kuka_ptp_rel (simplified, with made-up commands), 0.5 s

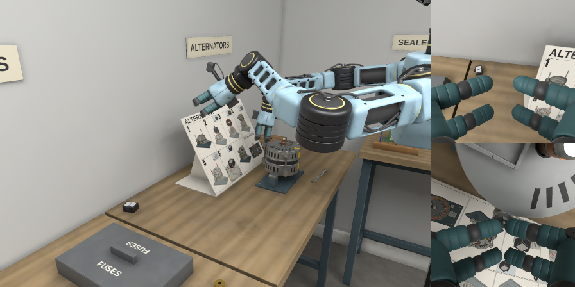R joints 80 16 -87 71 75 -78 -60, 571 -32 139, 16 7 -98, -44 90 0, 2, tips 19 -9 109, 19 9 109, -19 9 109, -19 -9 109. L joints 76 62 -65 108 -134 70 -36, 628 299 331, 79 9 -61, 12 -99 0, 18, tips 19 17 109, 19 -17 109, -19 -18 109, -19 17 108. Torso joints 787. Base. Camera 83 1064 565, 50 -79 -34, -84 -54 0

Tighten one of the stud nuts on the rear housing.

R: PTP_REL {A1 -0.02, A2 -0.06, A3 0.01, A4 -0.15, A5 0.02, A6 0.01, A7 -0.09}
R: GRIP(0.0)
R: SET_thumb({thumb_x 0.0, thumb_y 1.8, thumb_z -1.0})
R: SET_index({index_x 0.0, index_y -1.9, index_z -2.8})
R: SET_middle({middle_x 0.0, middle_y -1.7, middle_z -2.9})
R: SET_ring({ring_x 0.0, ring_y 3.0, ring_z -2.5})
L: PTP_REL {A1 0.00, A2 -0.08, A3 -0.01, A4 -0.11, A5 -0.01, A6 -0.02, A7 -0.04}
L: GRIP(18.0)
